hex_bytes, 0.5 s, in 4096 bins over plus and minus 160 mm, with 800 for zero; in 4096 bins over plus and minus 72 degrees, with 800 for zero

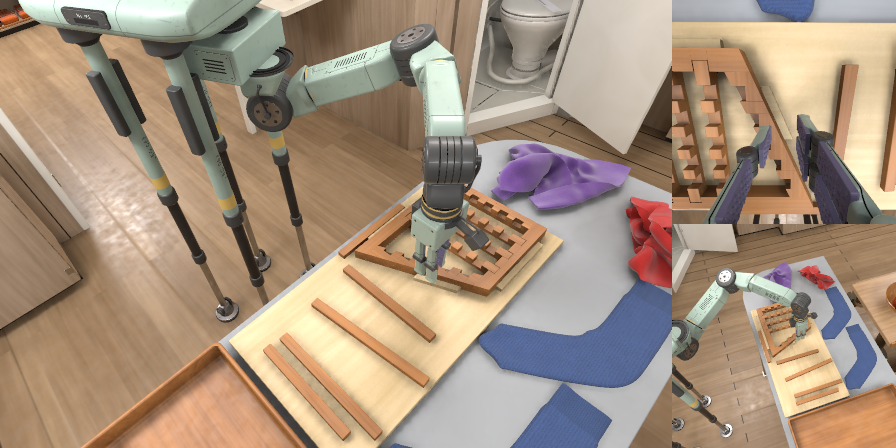R 124 651 481, 0 100 0, -73 0 -68, 28. Camera 735, -6 74 67, 100 9 0

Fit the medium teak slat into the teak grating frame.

864BFA84C800800800C3E
